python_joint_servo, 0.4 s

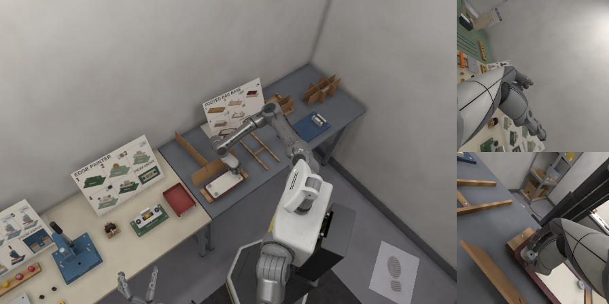R joints 54 63 -79 104 105 -85 -123, 453 -335 46, 1 0 -100, -99 16 -1, 25, tips 15 30 134, 26 71 135, 7 71 135, -11 43 71. L joints -21 56 29 134 64 -18 103, 507 451 488, 57 -81 17, -82 -57 2, 104, tips 9 10 133, 25 -112 135, 7 -113 135, -11 -113 131. Torso joints 807. Base. Camera 146 596 1735, 19 -51 -84, -91 -41 4
right.servo_j([0.951, 1.097, -1.382, 1.822, 1.832, -1.488, -2.150])
right.gripper.move(0.025)
right.move_thumb(0.015, 0.030, 0.134)
right.move_index(0.026, 0.071, 0.135)
right.move_middle(0.007, 0.071, 0.135)
right.move_ring(-0.011, 0.043, 0.071)
left.servo_j([-0.361, 0.980, 0.509, 2.341, 1.122, -0.306, 1.793])
left.gripper.move(0.104)
left.move_thumb(0.009, 0.010, 0.133)
left.move_index(0.025, -0.112, 0.135)
left.move_middle(0.007, -0.113, 0.135)
left.move_ring(-0.011, -0.113, 0.131)
torso.move(0.807)
base.move(0.000, 0.000, 0.000)

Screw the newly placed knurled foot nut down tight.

right.servo_j([0.951, 1.097, -1.382, 1.822, 1.832, -1.488, -2.148])
right.gripper.move(0.014)
right.move_thumb(0.016, 0.036, 0.134)
right.move_index(0.026, 0.065, 0.135)
right.move_middle(0.007, 0.064, 0.135)
right.move_ring(-0.011, 0.044, 0.071)
